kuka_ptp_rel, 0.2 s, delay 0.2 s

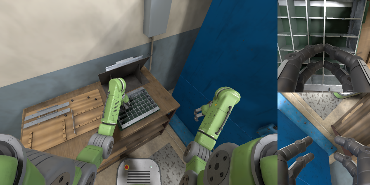R joints 35 -16 55 77 110 159 -2, 384 -410 107, 0 0 -100, 22 97 0, 40, tips 18 -28 146, 18 28 147, -18 28 147, -18 -28 147. L joints -11 1 31 81 120 151 69, 482 116 67, -1 -3 -100, -49 87 -2, 0, tips 19 5 145, 18 -6 145, -18 -6 146, -18 5 146. Torso joints 794. Base. Head 0 53. Camera 96 7 773, 60 0 -80, 0 -100 0

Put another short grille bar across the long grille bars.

R: PTP_REL {A1 0.06, A2 -0.01, A3 -0.01, A4 0.01, A5 0.03, A6 -0.01, A7 -0.03}
R: GRIP(40.1)
L: PTP_REL {A1 -0.26, A2 0.18, A3 -1.29, A4 0.56, A5 1.22, A6 -1.72, A7 1.60}
L: GRIP(0.3)
